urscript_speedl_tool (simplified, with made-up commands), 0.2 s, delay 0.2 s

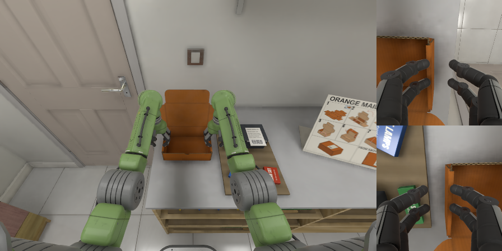R 130 630 458, 0 100 0, -100 0 0, 35, tips 18 -25 146, 18 26 147, -18 26 147, -18 -25 147. L -139 630 460, 0 100 0, -100 0 0, 31, tips 19 23 146, 18 -24 146, -18 -23 146, -18 24 147. Base. Head 0 48. Camera 1575, 0 75 67, 100 0 0

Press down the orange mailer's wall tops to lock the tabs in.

right: speedl(in_tool([0.003, 0.000, 0.028, 0.00, 0.00, 0.00]), a=5)
right: rq_move(184)
right: set_thumb([0.000, 0.000, 0.000])
right: set_index([0.000, 0.000, 0.000])
right: set_middle([0.000, 0.000, 0.000])
right: set_ring([0.000, 0.000, 0.000])
left: speedl(in_tool([-0.001, 0.002, 0.027, 0.00, 0.00, 0.00]), a=5)
left: rq_move(193)
left: set_thumb([0.000, 0.000, 0.000])
left: set_index([0.000, 0.000, 0.000])
left: set_middle([0.000, 0.000, 0.000])
left: set_ring([0.000, 0.000, 0.000])
set_base([0.000, 0.000, 0.00])
set_head([0.00, 0.00])
